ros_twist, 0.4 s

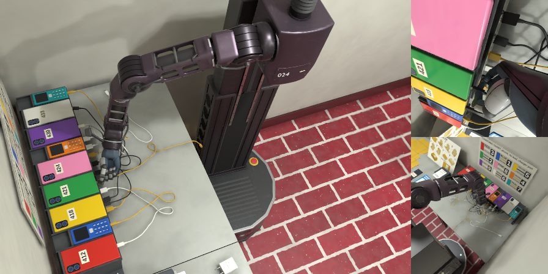R 164 -602 99, 92 -39 -3, -4 -2 -100, 0, tips 14 33 90, 15 48 92, 6 37 53, -9 36 47, -18 35 43. Base. Camera 826 -643 1450, -47 27 -84, 31 94 12

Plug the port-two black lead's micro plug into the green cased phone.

twist: {linear: {x: 0.001, y: -0.011, z: 0.001}, angular: {x: 0.03, y: 0.01, z: 0.00}}
gripper: {position: 0.000}
thumb: {thumb_x: 0.001, thumb_y: 0.004, thumb_z: -0.004}
index: {index_x: 0.002, index_y: -0.005, index_z: -0.004}
middle: {middle_x: 0.000, middle_y: 0.000, middle_z: 0.000}
ring: {ring_x: 0.000, ring_y: 0.000, ring_z: 0.000}
little: {little_x: 0.000, little_y: 0.000, little_z: 0.000}
cmd_vel: {linear: {x: 0.000, y: 0.000}, angular: {z: 0.000}}
